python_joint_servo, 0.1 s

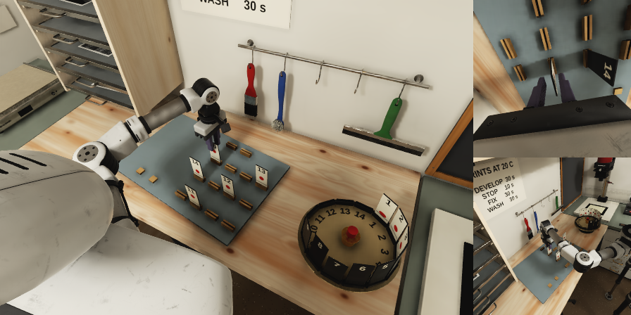R joints -55 96 83 92 84 96 71, 781 84 109, 1 0 -100, -95 31 0, 26. Torso joints 646. Base. Camera 119 -261 844, 63 25 -74, 31 -95 -5
arm.servo_j([-0.957, 1.677, 1.456, 1.597, 1.467, 1.679, 1.238])
arm.gripper.move(0.026)
torso.move(0.646)
base.move(0.000, 0.000, 0.000)

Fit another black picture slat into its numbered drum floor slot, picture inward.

arm.servo_j([-0.958, 1.676, 1.457, 1.597, 1.468, 1.678, 1.238])
arm.gripper.move(0.000)
